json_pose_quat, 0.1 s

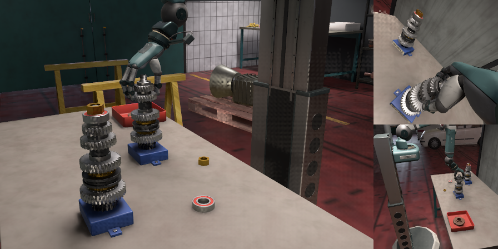R 516 1 972, 0 0 -100, 100 -3 0, 60, tips 15 9 124, 21 84 125, 3 84 125. Base. Camera 983 873 1201, -54 -78 -31, -82 58 -2
{"arm": {"position": [0.516, 0.001, 0.972], "rotation": [0.001, -0.718, -0.696, 0.001], "gripper": 0.060, "thumb": [0.015, 0.009, 0.124], "index": [0.021, 0.084, 0.125], "middle": [0.003, 0.084, 0.125]}, "base": [0.000, 0.000, 0.000]}

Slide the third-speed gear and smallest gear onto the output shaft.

{"arm": {"position": [0.516, 0.001, 0.965], "rotation": [0.001, -0.717, -0.697, 0.000], "gripper": 0.045, "thumb": [0.018, 0.051, 0.113], "index": [0.020, 0.056, 0.120], "middle": [0.004, 0.070, 0.122]}}
